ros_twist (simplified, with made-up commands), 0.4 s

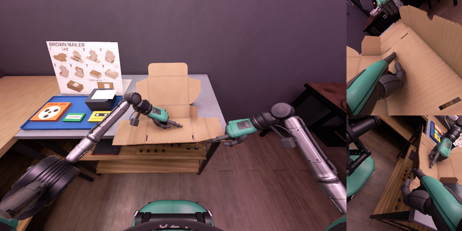R 386 -256 816, -1 -6 -100, 9 99 -6, 0, tips 38 83 86, 28 144 97, 6 36 72, -9 33 67, -19 34 62. L 492 59 782, 2 0 -100, -4 100 0, 0, tips 32 -87 81, 27 -147 93, 4 -36 68, -9 -33 67, -20 -34 62. Base. Head 0 41. Camera 140 -1 1285, 66 0 -75, 0 -100 0

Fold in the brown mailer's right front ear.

right_twist: {linear: {x: 0.105, y: 0.076, z: 0.028}, angular: {x: 0.00, y: 0.00, z: 0.00}}
right_gripper: {position: 0.000}
right_thumb: {thumb_x: 0.000, thumb_y: 0.000, thumb_z: 0.000}
right_index: {index_x: -0.009, index_y: 0.000, index_z: 0.001}
right_middle: {middle_x: 0.000, middle_y: 0.000, middle_z: 0.000}
right_ring: {ring_x: 0.000, ring_y: 0.000, ring_z: 0.000}
right_little: {little_x: 0.000, little_y: 0.000, little_z: 0.000}
left_twist: {linear: {x: 0.000, y: 0.000, z: 0.000}, angular: {x: 0.00, y: 0.00, z: 0.00}}
left_gripper: {position: 0.000}
left_thumb: {thumb_x: 0.003, thumb_y: 0.002, thumb_z: 0.003}
left_index: {index_x: 0.004, index_y: -0.011, index_z: -0.019}
left_middle: {middle_x: 0.008, middle_y: -0.003, middle_z: 0.023}
left_ring: {ring_x: 0.000, ring_y: 0.000, ring_z: 0.000}
left_little: {little_x: 0.000, little_y: 0.000, little_z: 0.000}
cmd_vel: {linear: {x: 0.000, y: 0.000}, angular: {z: 0.000}}
head: {pan: 0.00, tilt: 0.00}
